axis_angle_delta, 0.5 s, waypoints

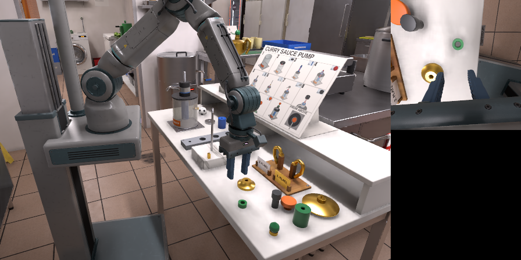R 454 -311 90, -1 0 -100, -95 -32 0, 41. Base. Camera 212 -935 527, 17 90 -41, 98 -18 0

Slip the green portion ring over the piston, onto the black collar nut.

position: 0.5 -4.5 -4.9; rotation: 0.00 -0.04 1.00 4.7
base: 0.0 0.0 0.0
